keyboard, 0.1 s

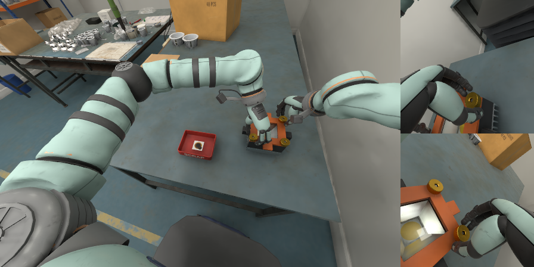R 247 381 301, 0 100 0, -9 0 100, 32, tips 12 18 104, 19 61 105, 3 62 105. L 132 381 235, -1 100 0, -49 0 87, 33, tips 13 -18 104, 18 -63 105, 3 -63 104. Base. Camera 466, -9 82 56, 99 11 0

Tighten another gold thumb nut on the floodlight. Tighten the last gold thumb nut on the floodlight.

R> z5 L> z4
